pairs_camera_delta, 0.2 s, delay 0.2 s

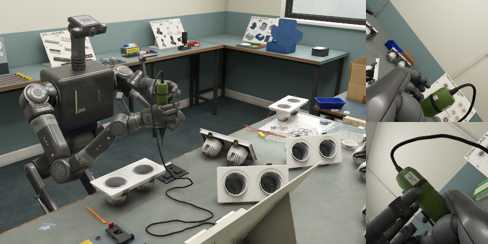R -20 -64 1367, 83 -33 44, 48 4 -88, 19, tips 16 15 126, 18 53 120, 6 45 80, -10 41 76, -22 38 73. L -70 -102 1340, 2 38 -92, -100 0 -2, 57, tips 15 -10 125, 23 -82 125, 6 -82 125, -10 -40 66, -20 -39 61. Base. Camera 1572, 1 -93 -37

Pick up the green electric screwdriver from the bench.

R: position x=-1 y=+0 z=+2 rotation rx=-0.2 ry=-0.3 rz=+0.6 grip=-7 thumb thumb_x=-1 thumb_y=+16 thumb_z=-3 index index_x=-3 index_y=+16 index_z=+5 middle middle_x=+1 middle_y=-1 middle_z=-5 ring ring_x=+0 ring_y=-1 ring_z=-9 little little_x=+0 little_y=+1 little_z=-16 | L: position x=-1 y=-19 z=+56 rotation rx=+1.3 ry=+1.1 rz=-0.2 grip=+1 thumb thumb_x=+0 thumb_y=+0 thumb_z=+0 index index_x=+0 index_y=+0 index_z=+0 middle middle_x=+0 middle_y=+0 middle_z=+0 ring ring_x=+0 ring_y=+0 ring_z=+0 little little_x=+0 little_y=+0 little_z=-1 | base forward=+0 left=+0 turn_left=+0.0
